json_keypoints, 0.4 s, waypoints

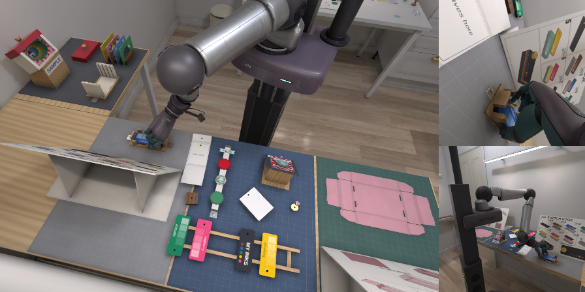R 368 -289 882, 23 -59 -77, 94 33 2, 35, tips 15 12 125, 15 81 125, 6 44 71, -10 40 64, -21 39 57. Base. Camera 712 165 1644, -50 -24 -83, -49 87 4
{"arm": {"points": [340.3, -218.3, 974.9, 341.7, -298.6, 881.6, 393.4, -280.4, 882.8], "thumb": [14.8, 12.3, 124.7], "index": [14.9, 80.6, 125.3], "middle": [6.1, 43.7, 71.2], "ring": [-9.6, 40.3, 64.1], "little": [-21.2, 39.4, 56.8]}, "base": [0.0, 0.0, 0.000]}

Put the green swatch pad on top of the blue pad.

{"arm": {"points": [340.4, -218.8, 982.6, 341.5, -299.0, 889.1, 393.5, -280.8, 890.4], "thumb": [14.9, 11.9, 124.7], "index": [14.9, 80.9, 125.3], "middle": [6.1, 43.5, 74.2], "ring": [-9.6, 40.4, 65.8], "little": [-21.2, 38.6, 59.8]}, "base": [-0.1, -0.1, 0.000]}
